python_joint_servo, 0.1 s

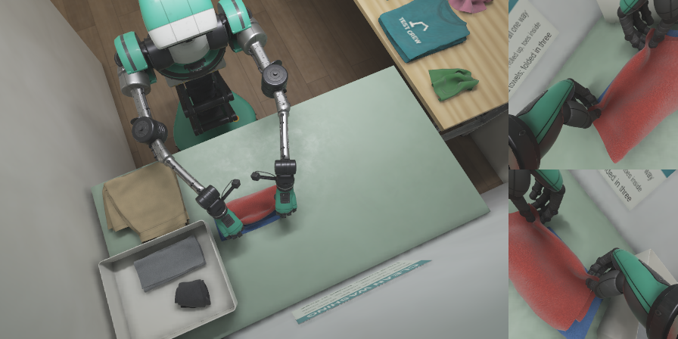R joints 100 10 -70 37 66 -61 8, 780 -91 54, -2 -1 -100, 95 30 -2, 4, tips 18 41 123, 21 60 126, 4 59 125, -13 56 122, -27 58 109. L joints 106 9 -88 32 87 -56 4, 781 89 47, -4 1 -100, -94 33 4, 3, tips 18 -41 123, 21 -60 126, 4 -58 125, -13 -54 122, -28 -56 109. Torso joints 136. Base. Camera 934 -54 1206, -27 9 -96, 39 92 -2
right.servo_j([1.750, 0.175, -1.217, 0.637, 1.158, -1.072, 0.140])
right.gripper.move(0.004)
right.move_thumb(0.018, 0.041, 0.123)
right.move_index(0.021, 0.060, 0.126)
right.move_middle(0.004, 0.059, 0.125)
right.move_ring(-0.013, 0.056, 0.122)
right.move_little(-0.027, 0.058, 0.109)
left.servo_j([1.849, 0.155, -1.542, 0.554, 1.512, -0.979, 0.072])
left.gripper.move(0.003)
left.move_thumb(0.018, -0.041, 0.123)
left.move_index(0.021, -0.060, 0.126)
left.move_middle(0.004, -0.058, 0.125)
left.move_ring(-0.013, -0.054, 0.122)
left.move_little(-0.028, -0.056, 0.109)
torso.move(0.136)
base.move(0.000, 0.000, 0.000)

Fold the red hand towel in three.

right.servo_j([1.746, 0.175, -1.216, 0.635, 1.156, -1.059, 0.139])
right.gripper.move(0.020)
right.move_thumb(0.015, 0.029, 0.125)
right.move_index(0.021, 0.063, 0.125)
right.move_middle(0.004, 0.062, 0.125)
right.move_ring(-0.012, 0.061, 0.121)
right.move_little(-0.028, 0.064, 0.109)
left.servo_j([1.845, 0.154, -1.539, 0.550, 1.511, -0.966, 0.068])
left.gripper.move(0.017)
left.move_thumb(0.014, -0.030, 0.125)
left.move_index(0.021, -0.062, 0.126)
left.move_middle(0.004, -0.063, 0.125)
left.move_ring(-0.013, -0.062, 0.122)
left.move_little(-0.028, -0.064, 0.109)
